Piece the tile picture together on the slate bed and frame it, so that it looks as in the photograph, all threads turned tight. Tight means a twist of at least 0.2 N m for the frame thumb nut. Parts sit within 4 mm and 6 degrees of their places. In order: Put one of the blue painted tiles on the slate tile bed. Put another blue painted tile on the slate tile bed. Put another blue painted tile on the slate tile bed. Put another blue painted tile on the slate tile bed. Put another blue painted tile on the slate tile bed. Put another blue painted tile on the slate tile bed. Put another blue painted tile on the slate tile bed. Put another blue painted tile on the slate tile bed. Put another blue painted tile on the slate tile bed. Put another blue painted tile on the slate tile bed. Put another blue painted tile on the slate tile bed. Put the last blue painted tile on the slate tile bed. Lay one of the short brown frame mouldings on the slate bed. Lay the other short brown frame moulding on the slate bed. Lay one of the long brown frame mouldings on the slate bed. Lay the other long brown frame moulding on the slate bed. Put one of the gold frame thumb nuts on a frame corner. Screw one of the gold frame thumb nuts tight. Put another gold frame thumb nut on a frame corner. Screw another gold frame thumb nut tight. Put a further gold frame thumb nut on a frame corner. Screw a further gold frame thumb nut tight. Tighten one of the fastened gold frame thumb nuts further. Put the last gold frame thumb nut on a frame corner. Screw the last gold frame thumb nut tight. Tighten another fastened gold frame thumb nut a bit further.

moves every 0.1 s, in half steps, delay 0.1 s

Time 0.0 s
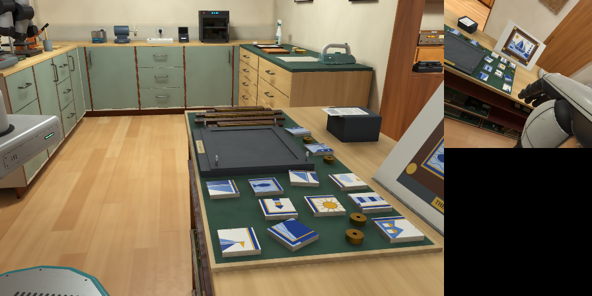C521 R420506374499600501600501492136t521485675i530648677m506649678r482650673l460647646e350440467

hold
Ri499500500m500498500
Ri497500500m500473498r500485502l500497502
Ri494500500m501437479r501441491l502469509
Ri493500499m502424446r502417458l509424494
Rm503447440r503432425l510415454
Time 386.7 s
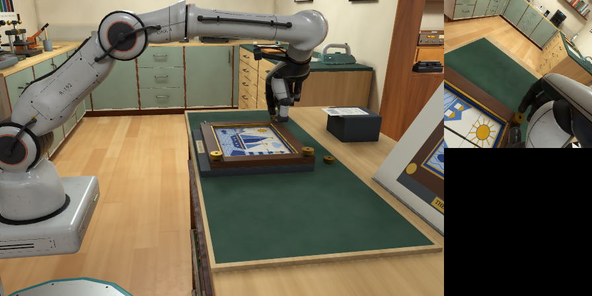C521 R547576502500600500486500599019t524540654i523600658m508562606r486557594l469556585e456521459

R499504568i501493498
R463496557i500498500
R446496513i500500501
R436494506i500501500
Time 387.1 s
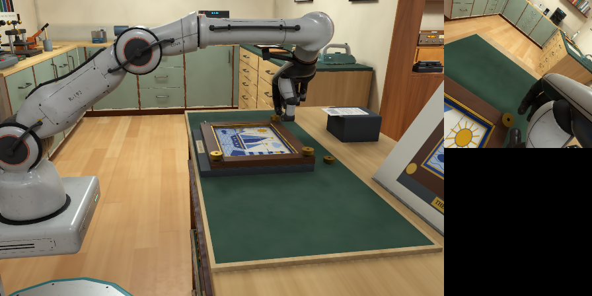C521 R547577510499600499487501599016t524539654i524593656m509561605r486557594l469556585e455520462

R434496521
R461496482t504508499
R499498432t502508498
R532500441t500502500
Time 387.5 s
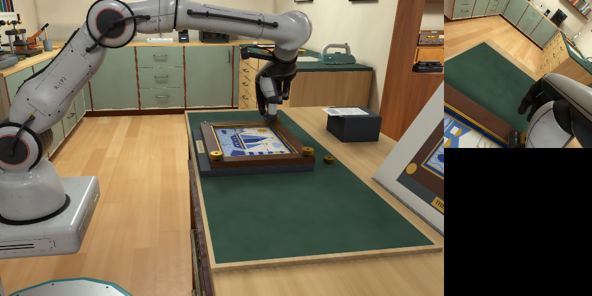C521 R536576506501600500487501599017t525540655i524594656m508562606r486557594l469556585e443507459

R550500486t499499500
R561502491
R566502476i499496499
R538504514i500492499
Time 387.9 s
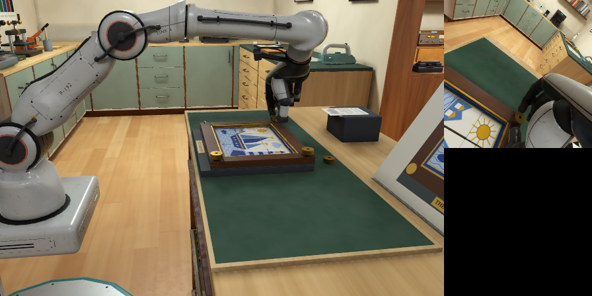C521 R545576503500600500486500599019t525540655i524600657m508562606r486557594l469556585e452516459

R499502568i501493499
R463496560i500499500
R446496513
R436496506
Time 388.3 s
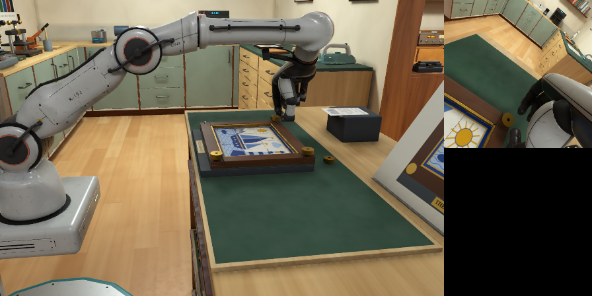C521 R547577510499600499487501599016t524539655i524593657m509561605r486557594l469556585e455520462

R434498521
R459498484t504508499
R499496432t502508498
R532498441t500502500
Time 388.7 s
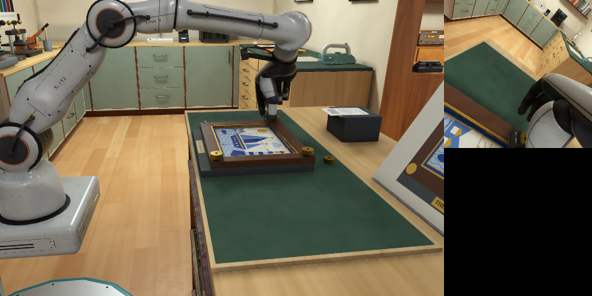C521 R536577509501600500487501599017t525539655i524593657m509562606r486557594l469556585e443507461

R550500486t499499500
R561502491
R564502472
R517504492i501493498
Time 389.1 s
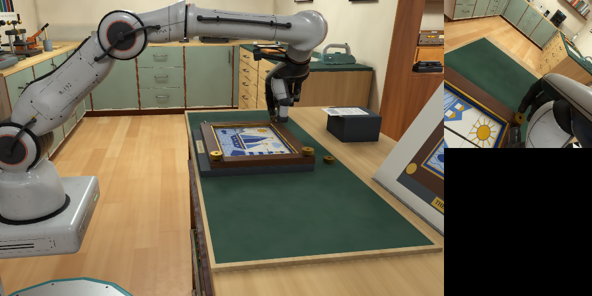C521 R547576502500600500486500599019t524540655i523600658m508562606r486557594l469556585e456520458

R464502532i501493498
R454492541i501496499
R474496516
Ri500499500
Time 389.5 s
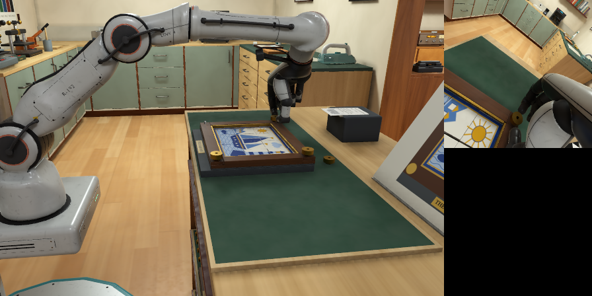C521 R543576505500600500487500599016t524540655i525592656m508562605r486557594l469556585e450514460

Ri499501500
R497498500i499502500
hold
R489498491
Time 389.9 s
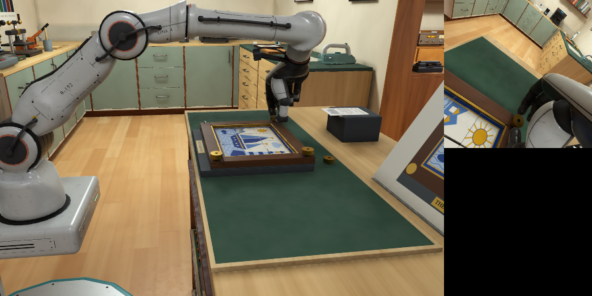C521 R543577505500600500487500599016t524540655i524593656m509562606r486557594l469556585e450514460

R469500474
R467500468
R505498487
R545500501
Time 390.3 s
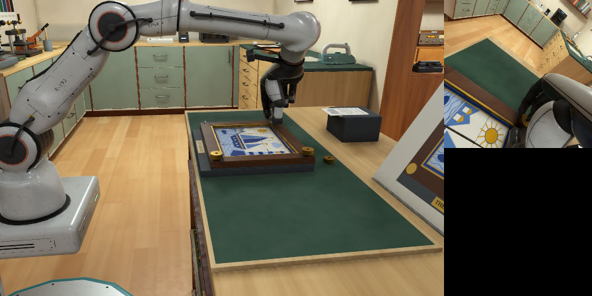C521 R538577501500600500487500599017t524540655i524594656m509562606r486557594l469556585e445509458

R570502486
R561502483i500495499
R525504532i501492498
R486500572
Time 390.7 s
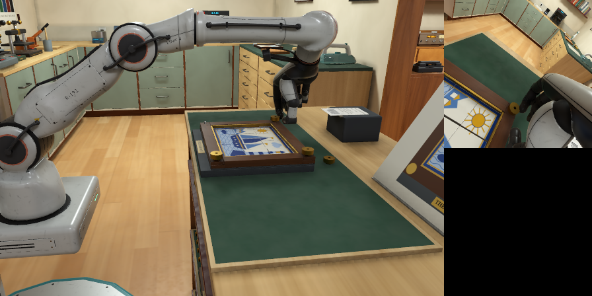C521 R550577501499600500487500599017t524539655i524595657m508562605r486557594l469556585e458523460

R457496547i500499500
R443494507
R432496513
R439498514t504505499
